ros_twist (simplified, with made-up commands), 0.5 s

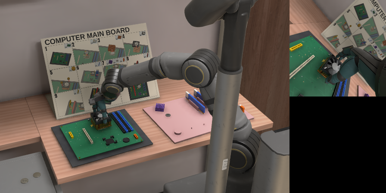R 508 274 930, -1 1 -100, 100 4 -1, 68, tips 13 -1 104, 20 79 106, 6 79 105. Base. Camera -779 674 1831, 78 -34 -52, -40 -92 1

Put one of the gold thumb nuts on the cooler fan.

twist: {linear: {x: -0.001, y: -0.001, z: 0.028}, angular: {x: -0.03, y: -0.01, z: 0.00}}
gripper: {position: 0.068}
thumb: {thumb_x: 0.000, thumb_y: 0.000, thumb_z: 0.000}
index: {index_x: 0.000, index_y: 0.000, index_z: 0.000}
middle: {middle_x: 0.000, middle_y: 0.000, middle_z: 0.000}
cmd_vel: {linear: {x: 0.000, y: 0.000}, angular: {z: 0.000}}
